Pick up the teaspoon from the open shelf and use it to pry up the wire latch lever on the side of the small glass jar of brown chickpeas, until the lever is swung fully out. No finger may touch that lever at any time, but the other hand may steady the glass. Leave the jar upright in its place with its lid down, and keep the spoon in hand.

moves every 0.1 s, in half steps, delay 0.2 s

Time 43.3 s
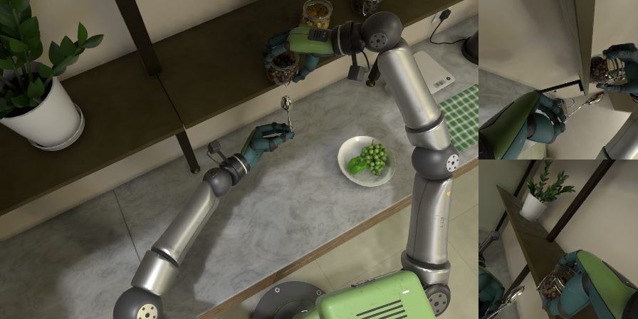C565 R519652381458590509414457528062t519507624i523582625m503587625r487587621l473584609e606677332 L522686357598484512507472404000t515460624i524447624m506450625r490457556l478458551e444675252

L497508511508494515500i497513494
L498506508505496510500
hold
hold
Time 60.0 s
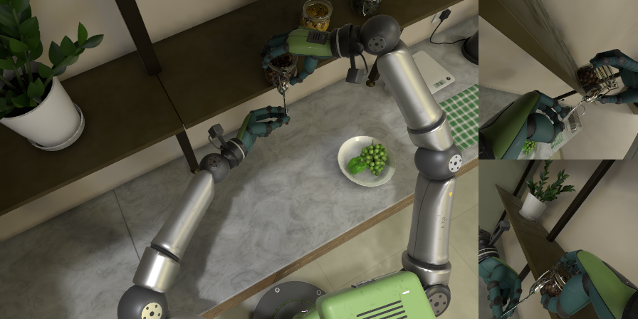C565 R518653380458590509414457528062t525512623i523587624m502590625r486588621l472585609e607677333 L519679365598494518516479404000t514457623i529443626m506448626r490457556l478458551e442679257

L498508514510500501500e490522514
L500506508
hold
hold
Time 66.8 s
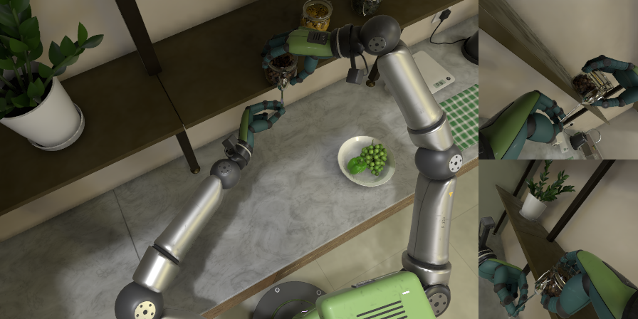C565 R518653380457590509414457528062t524512623i523587624m502590625r486588621l472585609e608677333 L517678370592503540540497408000t512457623i525443626m506447626r490457556l478458551e442679255

Lt496509503m499510494
Lt498511503
Lt500505501m500505497
Lt503496499
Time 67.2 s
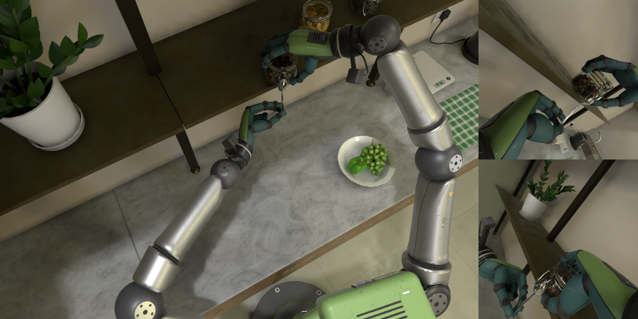C565 R518653380457590509414457528062t524512623i523587624m502590625r486588621l472585609e608677333 L518678370592503540540497408000t510464625i522447625m505451624r490457556l478458551e442679255

Lt505488496i499504498m500504497
Lt507481493i499505497
Lt507477491m500505496
Lt508474489i499505497m499507495
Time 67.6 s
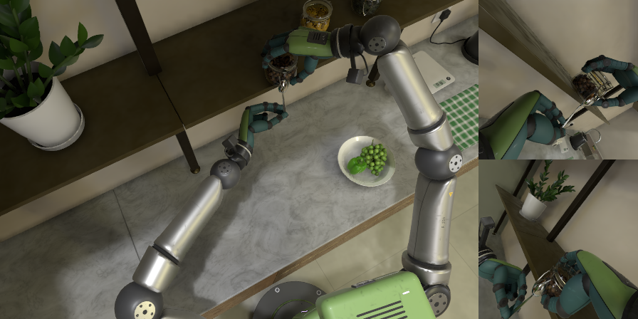C565 R518653380457590509414457528062t524512623i523587624m502590625r486588621l472585609e608677333 L517678370592503540540497408000t512467625i521451623m506455621r490457556l478458551e442679255

Lt507473489i499506497m499508494
Lt506476491m499509493
Lt502482495i500507497m500509493
Lt493498500
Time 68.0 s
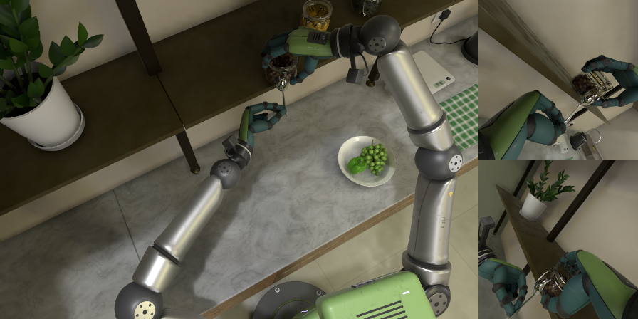C565 R518653380457590509414457528062t524512623i523587624m502590625r486588621l472585609e608677333 L517678370592503540540497408000t518456622i519449623m505456620r490457556l478458551e442679256

Lt491503500i500511495
Lt491503500
Lt492502500
hold
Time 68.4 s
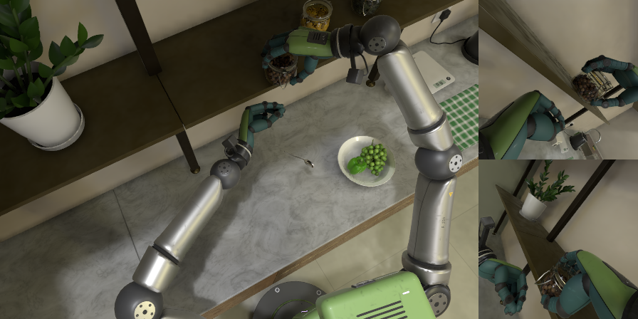C565 R518653380457590509414457528062t524512623i523587624m502590625r486588621l472585609e608677333 L517678370592503540540497408000t516457623i519447624m505462616r490457556l478458551e442679255

hold
hold
hold
hold
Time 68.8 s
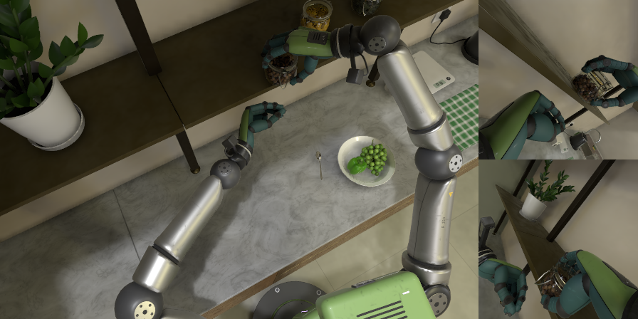C565 R518653380457590509414457528062t524512623i523587624m502590625r486588621l472585609e608677333 L517678370592503540540497408000t516458624i519448623m505462616r490457556l478458551e442679255

hold
hold
hold
hold
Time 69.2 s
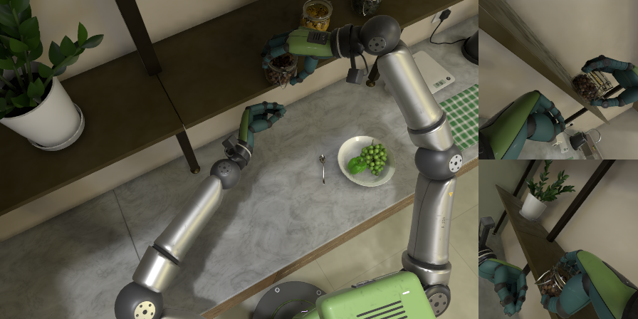C565 R518653380457590509414457528062t524512623i523587624m502590625r486588621l472585609e608677333 L517678370592503540540497408000t516458624i519448623m505462616r490457556l478458551e442679255

hold
hold
Lt492501499
hold
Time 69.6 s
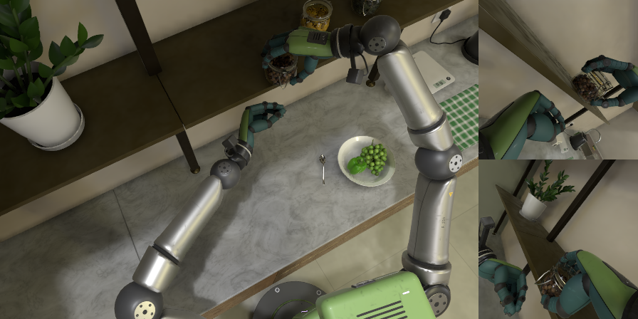C565 R518653380457590509414457528062t524512623i523587624m502590625r486588621l472585609e608677333 L517678370592503540540497408000t516458624i519448623m505462616r490457556l478458551e442679255

hold
hold
hold
hold
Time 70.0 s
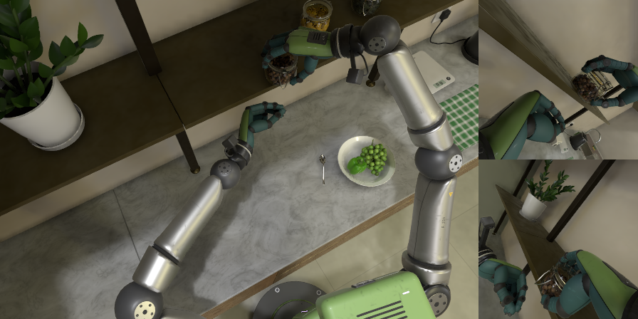C565 R518653380457590509414457528062t524512623i523587624m502590625r486588621l472585609e608677333 L517678370592503540540497408000t516458623i519448623m505462616r490457556l478458551e442679255

hold
hold
hold
hold
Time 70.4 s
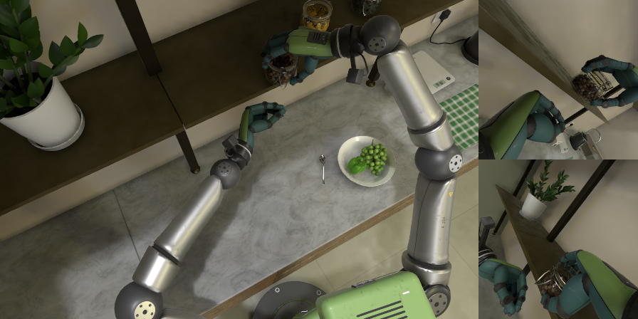C565 R518653380457590509414457528062t524512623i523587624m502590625r486588621l472585609e608677333 L517678370592503540540497408000t516458623i519448623m505462616r490457556l478458551e442679255

hold
hold
hold
hold
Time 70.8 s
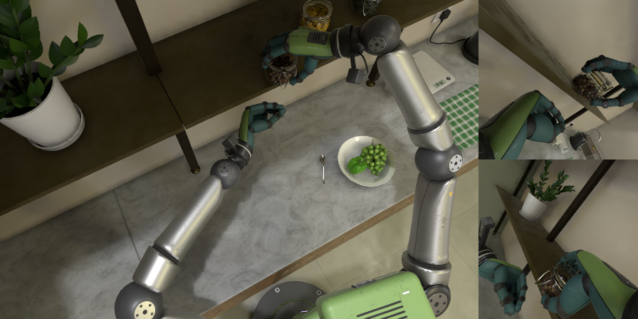C565 R518653380457590509414457528062t524512623i523587624m502590625r486588621l472585609e608677333 L517678370592503540540497408000t516458623i519448623m505462616r490457556l478458551e442679255

Lt492501500
hold
hold
hold
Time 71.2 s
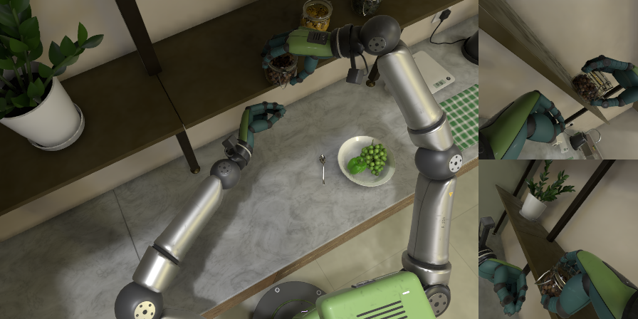C565 R518653380457590509414457528062t524512623i523587624m502590625r486588621l472585609e608677333 L517678370592503540540497408000t516458624i519448623m505462616r490457556l478458551e442679255

hold
hold
E500503
E498520
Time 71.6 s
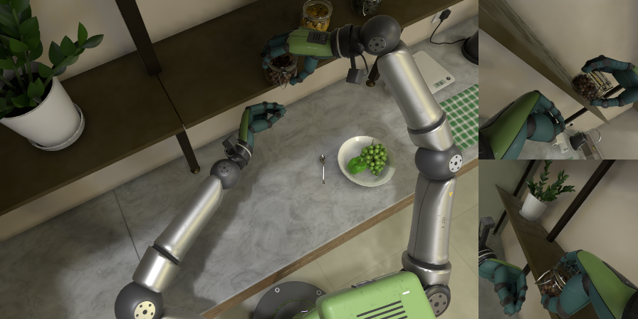C565 R518653380457590509414457528062t524512623i523587624m502590625r486588621l472585609e608677333 L517678370592503540540497408000t516458624i519448623m505462616r490457556l478458551e442679255

E494549
E490583
E487611
E485628
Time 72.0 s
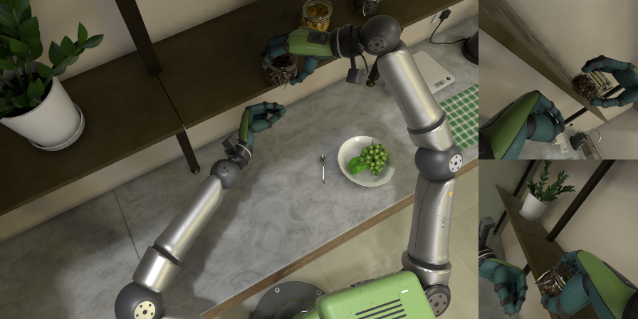C565 R518653380457590509414457528062t524512623i523587624m502590625r486588621l472585609e608677333 L517678370592503540540497408000t516458624i519448623m505462616r490457556l478458551e442679255

E485630
E487616
E490588
E494552
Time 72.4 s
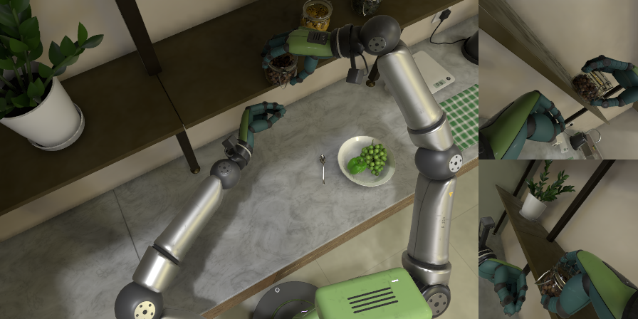C565 R518653380457590509414457528062t524512623i523587624m502590625r486588621l472585609e608677333 L517678370592503540540497408000t516458624i519448623m505462616r490457556l478458551e442679255

hold
hold
hold
hold
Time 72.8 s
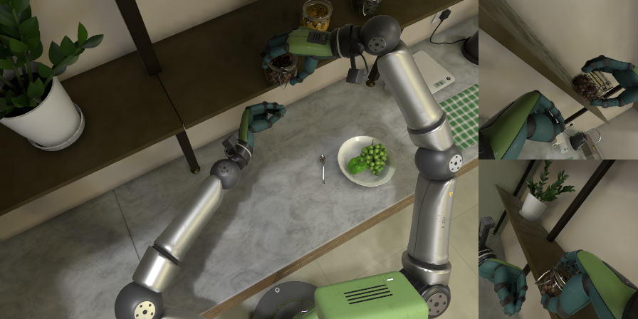C565 R518653380457590509414457528062t524512623i523587624m502590625r486588621l472585609e608677333 L517678370592503540540497408000t516458624i519448623m505462616r490457556l478458551e442679255

hold
hold
hold
hold
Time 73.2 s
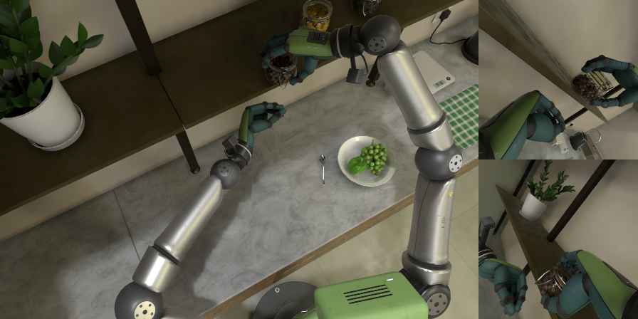C565 R518653380457590509414457528062t524512623i523587624m502590625r486588621l472585609e608677333 L517678370592503540540497408000t516458624i519448623m505462616r490457556l478458551e442679255

hold
hold
hold
hold
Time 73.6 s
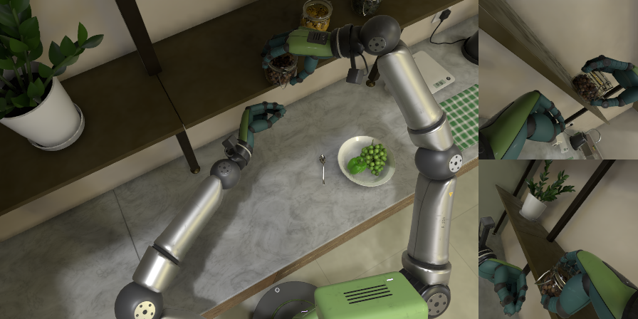C565 R518653380457590509414457528062t524512623i523587624m502590625r486588621l472585609e608677333 L517678370592503540540497408000t516458624i519448623m505462616r490457556l478458551e442679255

hold
hold
hold
hold
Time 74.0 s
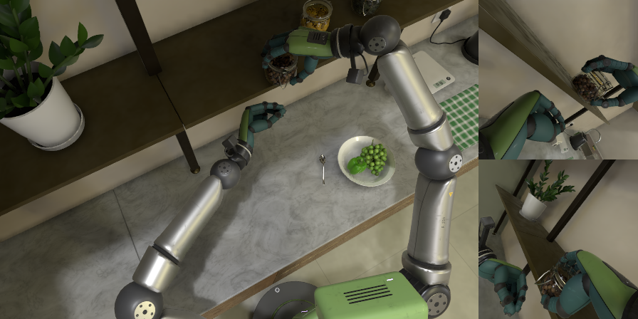C565 R518653380457590509414457528062t524512623i523587624m502590625r486588621l472585609e608677333 L517678370592503540540497408000t516458624i519448623m505462616r490457556l478458551e442679255

hold
hold
hold
hold
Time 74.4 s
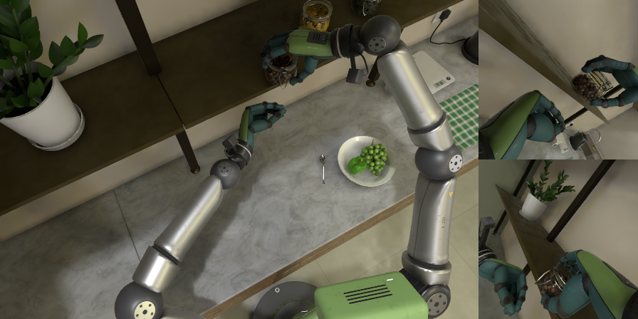C565 R518653380457590509414457528062t524512623i523587624m502590625r486588621l472585609e608677333 L517678370592503540540497408000t516458624i519448623m505462616r490457556l478458551e442679255

hold
hold
hold
hold
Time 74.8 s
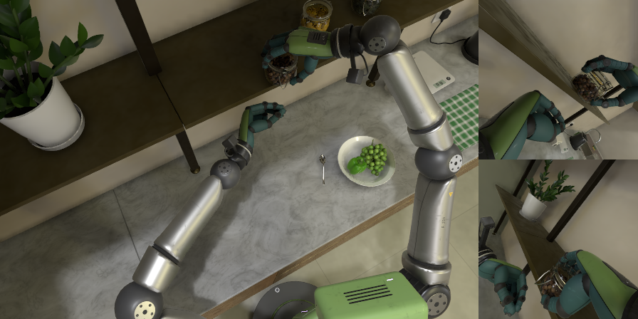C565 R518653380457590509414457528062t524512623i523587624m502590625r486588621l472585609e608677333 L517678370592503540540497408000t516458624i519448623m505462616r490457556l478458551e442679255

hold
hold
hold
hold
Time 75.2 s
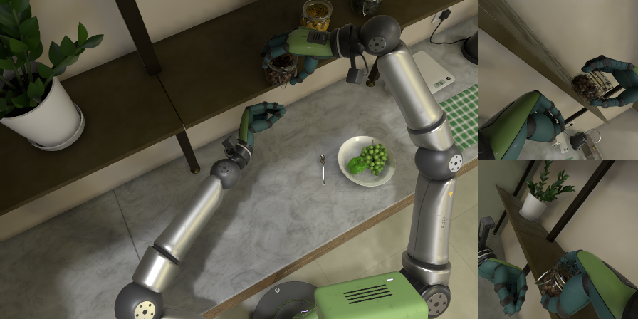C565 R518653380457590509414457528062t524512623i523587624m502590625r486588621l472585609e608677333 L517678370592503540540497408000t516458624i519448623m505462616r490457556l478458551e442679255

hold
hold
hold
hold
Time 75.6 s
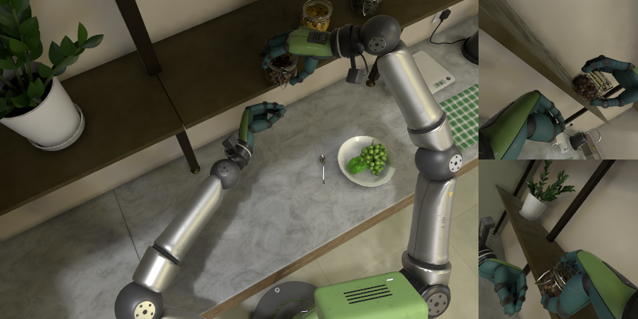C565 R518653380457590509414457528062t524512623i523587624m502590625r486588621l472585609e608677333 L517678370592503540540497408000t516458624i519448623m505462616r490457556l478458551e442679255

hold
hold
hold
hold
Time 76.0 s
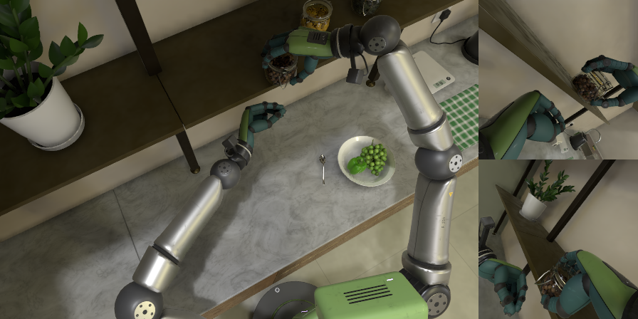C565 R518653380457590509414457528062t524512623i523587624m502590625r486588621l472585609e608677333 L517678370592503540540497408000t516458624i519448623m505462616r490457556l478458551e442679255

hold
hold
hold
hold
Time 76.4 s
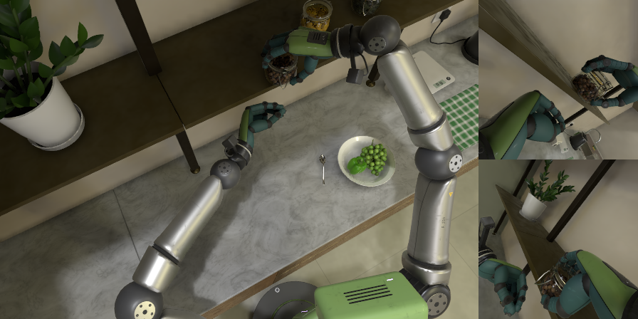C565 R518653380457590509414457528062t524512623i523587624m502590625r486588621l472585609e608677333 L517678370592503540540497408000t516458624i519448623m505462616r490457556l478458551e442679255

hold
hold
hold
hold
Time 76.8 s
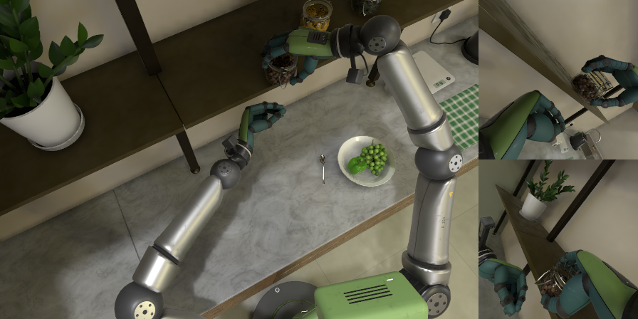C565 R518653380457590509414457528062t524512623i523587624m502590625r486588621l472585609e608677333 L517678370592503540540497408000t516458624i519448623m505462616r490457556l478458551e442679255

hold
hold
hold
hold
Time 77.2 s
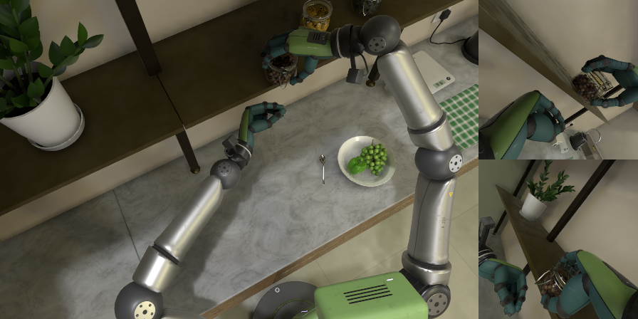C565 R518653380457590509414457528062t524512623i523587624m502590625r486588621l472585609e608677333 L517678370592503540540497408000t516458624i519448623m505462616r490457556l478458551e442679255

hold
hold
hold
hold
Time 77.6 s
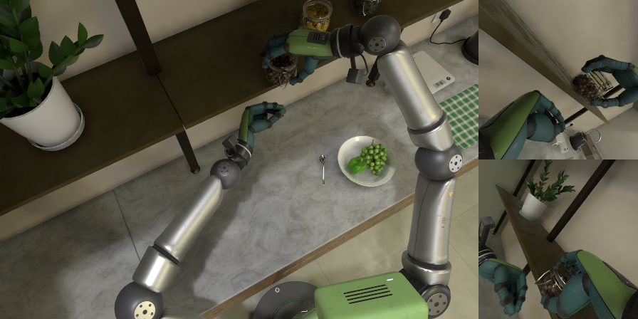C565 R518653380457590509414457528062t524512623i523587624m502590625r486588621l472585609e608677333 L517678370592503540540497408000t516458624i519448623m505462616r490457556l478458551e442679255

hold
hold
hold
hold
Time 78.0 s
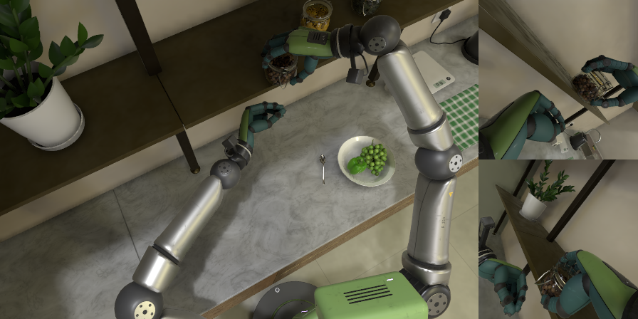C565 R518653380457590509414457528062t524512623i523587624m502590625r486588621l472585609e608677333 L517678370592503540540497408000t516458624i519448623m505462616r490457556l478458551e442679255

hold
hold
hold
hold
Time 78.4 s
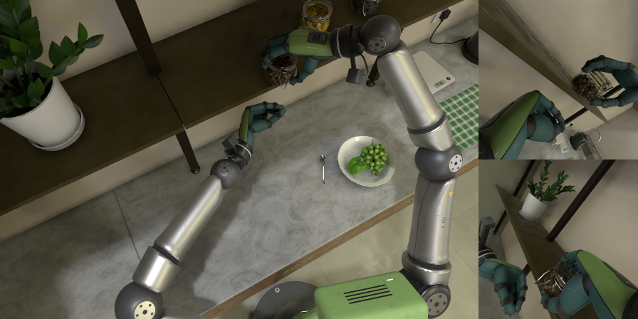C565 R518653380457590509414457528062t524512623i523587624m502590625r486588621l472585609e608677333 L517678370592503540540497408000t516458624i519448623m505462616r490457556l478458551e442679255

hold
hold
hold
hold
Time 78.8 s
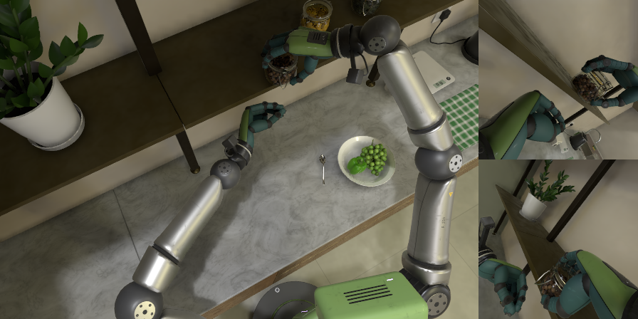C565 R518653380457590509414457528062t524512623i523587624m502590625r486588621l472585609e608677333 L517678370592503540540497408000t516458624i519448623m505462616r490457556l478458551e442679255

hold
hold
hold
hold
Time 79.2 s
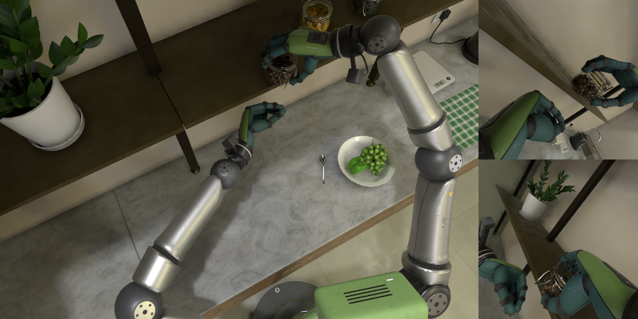C565 R518653380457590509414457528062t524512623i523587624m502590625r486588621l472585609e608677333 L517678370592503540540497408000t516458624i519448623m505462616r490457556l478458551e442679255

hold
hold
hold
hold
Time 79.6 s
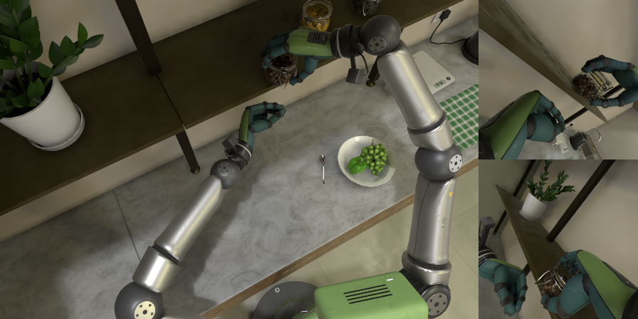C565 R518653380457590509414457528062t524512623i523587624m502590625r486588621l472585609e608677333 L517678370592503540540497408000t516458624i519448623m505462616r490457556l478458551e442679255

hold
hold
hold
hold
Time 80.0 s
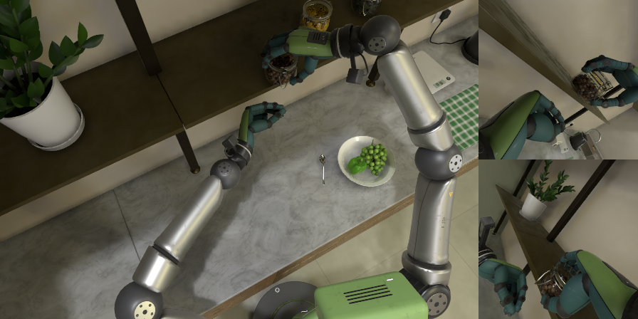C565 R518653380457590509414457528062t524512623i523587624m502590625r486588621l472585609e608677333 L517678370592503540540497408000t516458624i519448623m505462616r490457556l478458551e442679255

hold
hold
hold
hold
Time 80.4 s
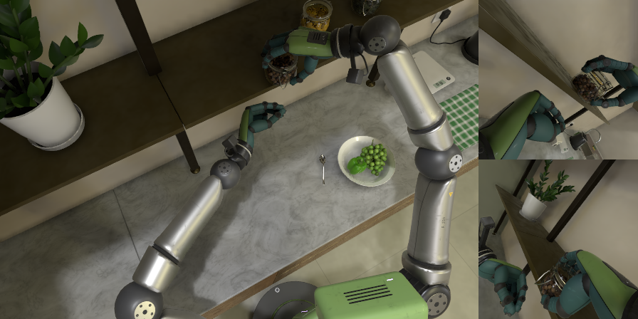C565 R518653380457590509414457528062t524512623i523587624m502590625r486588621l472585609e608677333 L517678370592503540540497408000t516458624i519448623m505462616r490457556l478458551e442679255

hold
hold
hold
hold
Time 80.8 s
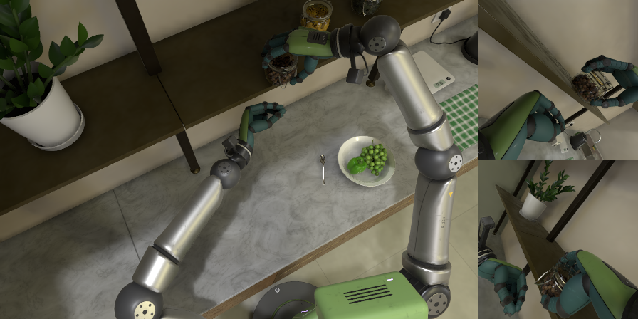C565 R518653380457590509414457528062t524512623i523587624m502590625r486588621l472585609e608677333 L517678370592503540540497408000t516458624i519448623m505462616r490457556l478458551e442679255

hold
hold
hold
hold
